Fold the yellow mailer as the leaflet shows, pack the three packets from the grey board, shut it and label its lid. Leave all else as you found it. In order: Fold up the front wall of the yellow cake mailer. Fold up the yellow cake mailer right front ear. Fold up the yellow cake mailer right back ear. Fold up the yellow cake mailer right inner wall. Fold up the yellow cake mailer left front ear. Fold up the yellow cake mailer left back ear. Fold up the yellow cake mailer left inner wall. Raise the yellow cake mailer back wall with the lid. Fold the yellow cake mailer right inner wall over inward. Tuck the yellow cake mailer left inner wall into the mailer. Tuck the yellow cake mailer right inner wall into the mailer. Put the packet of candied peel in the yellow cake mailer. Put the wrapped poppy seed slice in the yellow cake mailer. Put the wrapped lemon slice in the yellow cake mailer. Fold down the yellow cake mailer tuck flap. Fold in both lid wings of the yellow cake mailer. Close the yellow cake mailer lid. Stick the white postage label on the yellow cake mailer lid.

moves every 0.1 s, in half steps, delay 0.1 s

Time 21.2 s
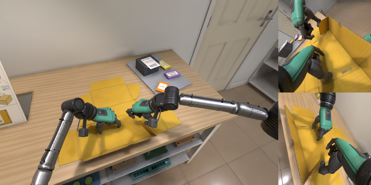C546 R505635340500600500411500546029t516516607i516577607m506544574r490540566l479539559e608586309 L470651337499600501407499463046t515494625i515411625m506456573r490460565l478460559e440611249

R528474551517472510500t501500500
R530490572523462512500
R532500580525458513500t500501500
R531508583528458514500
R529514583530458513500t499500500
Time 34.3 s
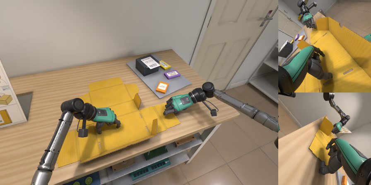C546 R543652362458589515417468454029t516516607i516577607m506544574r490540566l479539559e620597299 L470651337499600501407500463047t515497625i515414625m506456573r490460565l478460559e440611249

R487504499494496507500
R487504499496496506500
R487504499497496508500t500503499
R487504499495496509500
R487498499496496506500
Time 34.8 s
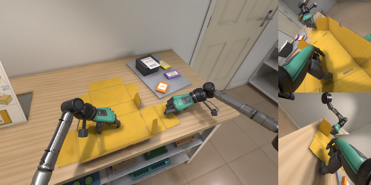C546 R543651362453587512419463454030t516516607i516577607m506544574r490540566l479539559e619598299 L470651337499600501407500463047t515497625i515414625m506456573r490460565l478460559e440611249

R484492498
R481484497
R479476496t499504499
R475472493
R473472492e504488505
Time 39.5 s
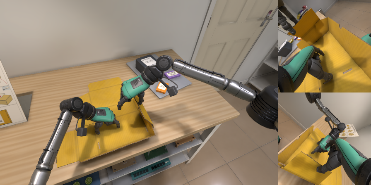C546 R495614345488599508409493460052t515500625i515590625m506544574r490540566l479539559e594576315 L469648336498600499407498463053t515499625i515406626m506456574r490460566l478460559e439611249

R504480505492502482500 L489412483498496501500i500502500
R502492499t499500500 L487422479500492500500
L488450477498476494500
L486478473496458491500
L486498467495450489500
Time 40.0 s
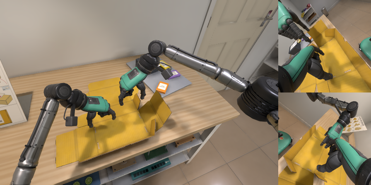C546 R496609346504600501408504462049t515504624i515591625m506544574r490540566l479539559e586571316 L466627332499600498411498454053t515499625i515407625m506456574r490460566l478460559e434607247

L484504461495450487500e472524434
L483506459495450487500
L484508457496450486500
L484510457496450486500
L485508459495450487500
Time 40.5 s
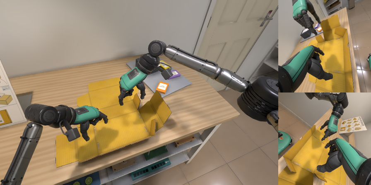C546 R496609347503600501408504461049t515503625i515591625m506544574r490540566l479539559e586571316 L462628322512599497442504418053t515499625i515407625m506456574r490460566l478460559e427614229

L485508459495450487500
L484508457495450489500
L484508457495450489500
L486508456495450487500
L486508456495450487500
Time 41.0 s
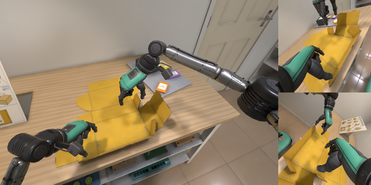C546 R496609347503600501408504461049t515503625i515591625m506544574r490540566l479539559e586571316 L458630311524597502486505401053t515499625i515407625m506456574r490460566l478460559e424617210

L485508459495450489500
L486508462495456489500
L489506468496462491500
L494504481498478494500
hold
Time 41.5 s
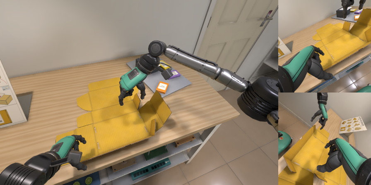C546 R496609347503600501408504461049t515503625i515591625m506544574r490540566l479539559e586571316 L455632300532594510529501404053t515499625i515407625m506456574r490460566l478460559e425618195

L500500500
L500500500
L500500500500500500500
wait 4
R501498497
hold
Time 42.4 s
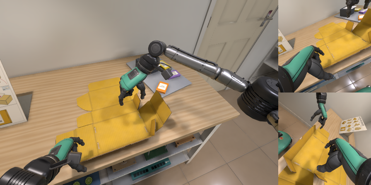C546 R496609347503600501408504461049t515503625i515591625m506544574r490540566l479539559e586571316 L455632300532594511532500405053t515499625i515407625m506456574r490460566l478460559e425618194

hold
R502498499
hold
R500500500 Lt500501499i500502500
R500520500 Lt500497499i500507493
R502546499 Lt500493494i500513485
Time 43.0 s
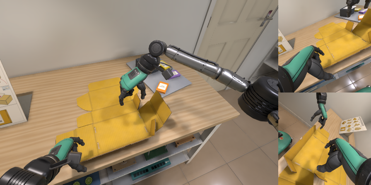C546 R497609346503600502408504462049t515503625i515591625m506544574r490540566l479539559e587571316 L455632300532594511532500405052t515499624i515408625m506456574r490460566l478460559e425618194

R504568500 Lt500488487i501512483
R503580501500502500500e507530497 Lt501488483i500503492
R503586501e505530496 Lt500495491i501503496
R504586500e502534495 Lt500496493
R504584498e499536494 Lt499499501m500500499r500500499
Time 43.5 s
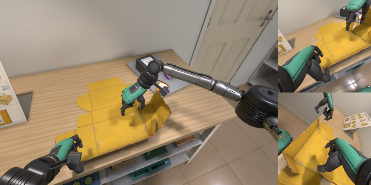C546 R497629347504600501407504462049t515503625i515591625m506544574r490540566l479539559e588578315 L455632300532594511532500405032t516486609i516421609m506456574r490460566l478460559e425618194

R504582498e498534494 Lt500501500i500499499m499500500r500501500
R503566501 Lt500499498i500500499m499500500r500501500
R501548502 Lt501499497m500500501r500500501
R500534500
R501528497 Lr500499500
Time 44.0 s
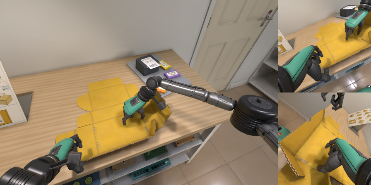C546 R498647347503600501407504462049t515503625i515591625m506544574r490540566l479539559e587586314 L455632300532594511532500405029t516484607i516423607m506456574r490460566l478460559e425618194

R502522499
R502526499
R503528501
hold
L497502503
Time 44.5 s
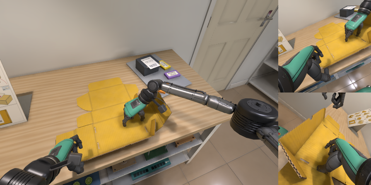C546 R498650347500600501407500462049t515503625i515590625m506544574r490540566l479539559e587589313 L455632299532594511532500405029t516483607i516423607m506456575r490460566l478460559e425618194

hold
R502526499
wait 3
Ri500502500
hold
Rt500501499 L496502506
Ri500503501 L494502507
hold
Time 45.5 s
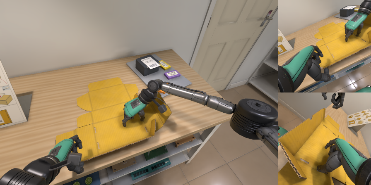C546 R498650347500600500407500462049t515503624i515590625m506544574r490540566l479539559e587589313 L455632299532594511532500405029t516483607i516423607m506456575r490460566l478460559e425618194

L497502503
Rt500499501i500504500
L498508505
L493532509500502500500
L489556515500504500500
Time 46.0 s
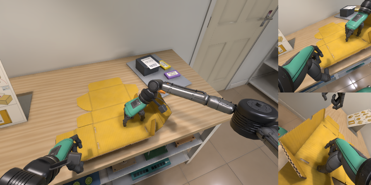C546 R498650347499600500407499462049t515503624i515590626m506544574r490540566l479539559e587589313 L455633300532594511532500405029t516483607i516423607m506456575r490460566l478460559e425618194

L488566518500504500500
L488562523500504500500
Ri500504499 L489556524
L487544530
Rt500501500i500502500 L483522537
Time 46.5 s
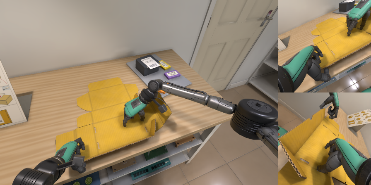C546 R498650347499600500407499462049t515503625i515590626m506544574r490540566l479539559e587589313 L452648304532594510529500404029t516483607i516423607m506456575r490460566l478460559e428621194

Rt500508500i500494500m500500498r500500499l500500499 L484500544
Rt501514500i501488501m500500497r500500497l500500497 L485490547499498503500
Rt501511500i501490500l501500497 L490488548498500505500
Rt501506500i501493501m500500497r500500497 L498484546496508510500
Rt500499500i500497500m501500497r500500497l501501498 L509482542495518515500
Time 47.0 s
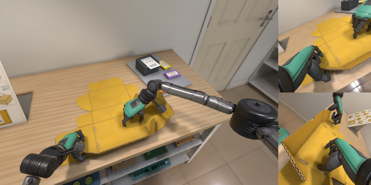C546 R497649346500600501407500462041t515510625i515587625m506544572r490540563l479539557e586589313 L449649314531595510529500404029t516484607i516423607m506456575r490460566l478460559e429623204

Rt500498500i500499501m501500497l500500498 L522480536496530521500t499500500
Rt500496500i500500501m500500497r500501498l500501498 L531478532497538523500
Ri500501500m500500499r500501500l500501500 L538478527499542524500
Rt500496500m500500501r500501501l500500501 L541480524499544524500
Rt499495500i500503500m500500506r500498504l501498503 L540482518500542522500t501500500
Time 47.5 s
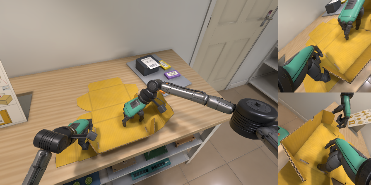C546 R497649346500600501407500462043t515508625i515588626m506544568r490541560l479540554e587589313 L454643323513599501500501400029t515484607i516423607m506456575r490460566l478460559e428620220

Rt499494499i500503500l501498503 L540486513503538516500
Rt499493499i500504500m500500505r500499503l500499503 L543492510501534508500
Rt500497499 L540496507501526502500
Rt501500500r500501501 L522500506500514500500t502499500
Rt500501501i500503501r500501501l500501501
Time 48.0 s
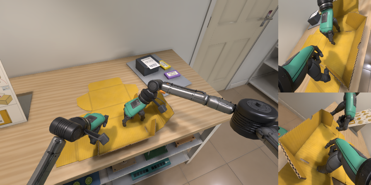C546 R498650347500600500407500462050t515501624i515590625m506544574r490539565l479538558e587589313 L465640326500600500467500405029t515484607i516423607m506456575r490460566l478460559e430617228

hold
Rt500501500
hold
hold
Ri500504500 L498498501t500500499
L494476496
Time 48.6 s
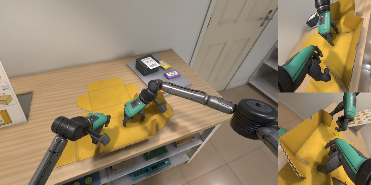C546 R498650347499600500407500462049t515503624i515590626m507544574r491540566l479539559e587589313 L466640326500600500466500406029t517483607i516423607m506456575r490460566l478460559e430617228

L489456489500498500500
L486458478506488499500
L481472467515476500500
Ri500504499 L479488457522468500500t499501500
L478498453524464501500
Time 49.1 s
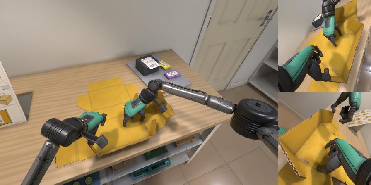C546 R498650347499600500407499462049t515503624i515590626m507544574r491540566l479539559e587589313 L464631321499600506474506404028t517483606i516423607m506456575r490460566l478460559e426616223

L480504452526462500500
Ri500505500 L480504452527460502500
L482504451527460502500
L480504454526462500500
L479506457526462500500
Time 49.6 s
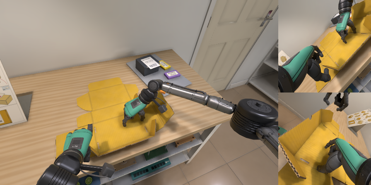C546 R498650347499600500407500462049t515503624i515590625m507544574r491540566l479539559e587589313 L459631308493595530508530405029t516483607i516423607m506456575r490460566l478460559e426619199

L480512463524462501500
L482526479516472502500
L482540499507484501500
L485550515503494501500
L486550523
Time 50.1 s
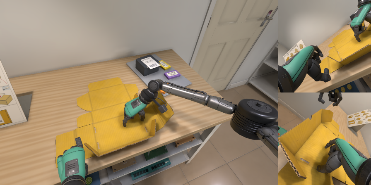C546 R498650347499600500407500463049t515503624i515591625m507544574r491540566l479539559e587589313 L455635300483588543532547418029t516483607i516423607m506456575r490460566l478460559e434624184

L490532517
L495512509
hold
hold
hold
L516504506t501495500i501505501
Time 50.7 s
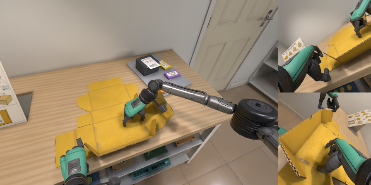C546 R498650347499600500407500462049t515503624i515590626m507544574r491540566l479539559e587589313 L453641303482588544532547418029t516483607i516423607m506456575r490460566l478460559e436625184

L534504509
L546504515
L549504518t500497500i500505500
Ri500505499 L549506518t500498500i500505500
L547504519499502498500
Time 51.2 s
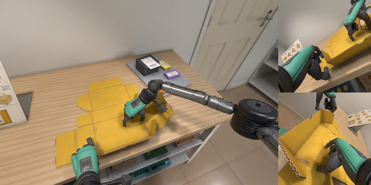C546 R498650347499600500407500462049t515503624i515590626m507544574r491540566l479539559e587589313 L463642305482588544532547418022t517478607i517428608m506456575r490460566l478460559e442631189

L542504517t500499500e526516526
L537502517t500501499i500501499e523512523
L532504515t501497499i501504498m500500499r500500499e522512521
L525506513t501494498i502507497m500500497r500500497l501500497
Ri500505500 L513504510t501493498i502508497
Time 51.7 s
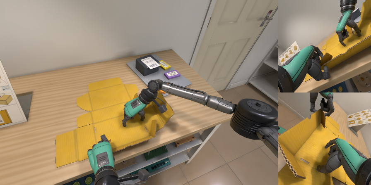C546 R498650347500600500407500462049t515503624i515591625m507544574r491540566l479539559e587589313 L474642309483588544532547418018t517477606i517432608m506456574r490460566l478460559e450636195

Lt500500501i499497501m500500502r500500501l500500501
Li498494502m500500503l500500502
Li498493503
Ll500500501
Li499500500
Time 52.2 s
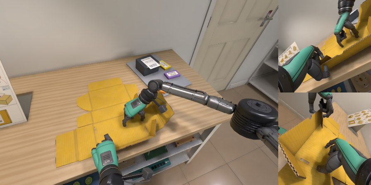C546 R498650347500600500407500462049t515503624i515591625m507544574r491540566l479539559e587589313 L476642310483588544532547418015t517474606i517431608m506456574r490460566l479460559e451637197

Li500501499
hold
Ri500505501
Li500501500
L496496500t499506500i499495499
L494484496t498509501i499490499
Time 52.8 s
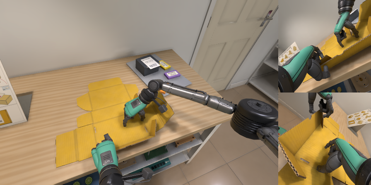C546 R498649347499600500407500462049t515503624i515590626m507544574r491540566l479539559e587589313 L476642309483588544532547418016t517475607i517431608m506456574r490460566l478461559e451637197

L491468489t498508500i499489499
Ri499506499 L490456482t499504500i499492499
L484454483500502500500i500499500
Ri499506498 L476454490499510503500t501500500i500502501
L467466510496522506500
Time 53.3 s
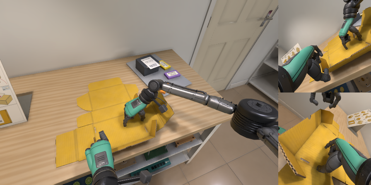C546 R498649347499600500407499462049t515503624i515591626m507544574r491540566l479539559e587589313 L474632305483588544530547417030t515483607i516420607m506456575r490460566l478461559e449636196

L461488532492536512500i500502500e421456509
Ri500505499 L455502547491546515500
L453506553493550514500
L454506554492550512500
Ri500505500 L454504554492548512500
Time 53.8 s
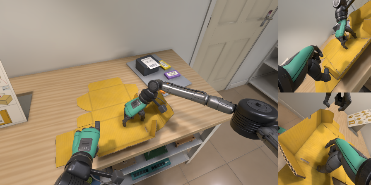C546 R498650347500600500407500462050t515503624i515591625m507544574r491540566l479539559e587589313 L463629314489589543492543410029t516483607i516422607m506456575r490460566l478461559e430623199

L454504554492548512500
L453506553492550512500
L451508553492550512500
Ri500505500 L451508553493548514500
L453510553493548514500
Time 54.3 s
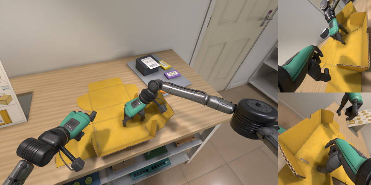C546 R498650347500600500407500462049t515503624i515591625m507544574r491540566l479539559e587589313 L451630328496592540449532420029t516483607i516422607m506456575r490460566l478461559e416606209

L456514549492548512500
L458526548495548515500
Ri500505500 L457540547500546522500
L457556542506542525500
L459566537509540527500
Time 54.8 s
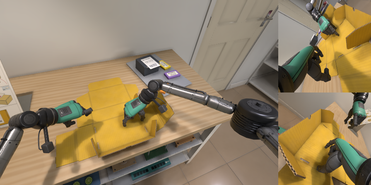C546 R498650347499600500407500462049t515503624i515591625m507544574r491540566l479539559e587589313 L439636340497592538416519449029t516483607i516422607m506456575r490460566l478461559e419604228

L469568529508532523500
L484560520504518516500
L497552512503508507500
L503542507
L504532505
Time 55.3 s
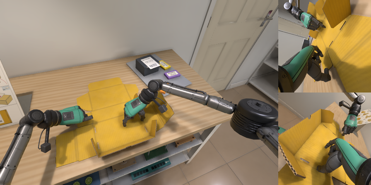C546 R498650347499600500407500462049t515503624i515591625m507544574r491540566l479539559e587589313 L434651346492589544406508467029t516483607i516422607m506456575r490460566l478461559e426606238

L505522507
L505516507
hold
hold
hold
Ri500506500
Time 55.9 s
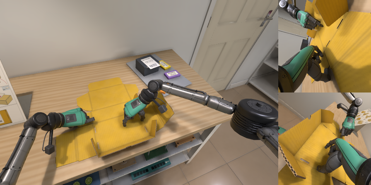C546 R498650347500600501407500462049t515503624i515590625m507544574r491540566l479539559e587589313 L435654346491589544406507467029t516484607i516422607m506456575r490460566l478461559e427607238

hold
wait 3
L500490504
Ri501507498 L497472503500500500500
L484462503500498500500t500499499
L471470497
